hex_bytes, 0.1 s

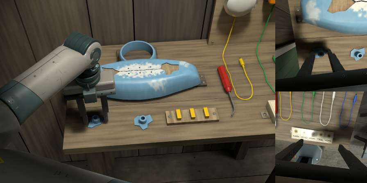R 530 617 577, 0 100 0, 100 0 7, 128. L -136 750 550, 0 100 0, 99 0 16, 46. Camera 770, -2 76 65, 100 2 0

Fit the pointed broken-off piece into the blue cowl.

8008008008008008000008038087FC800800800F3B
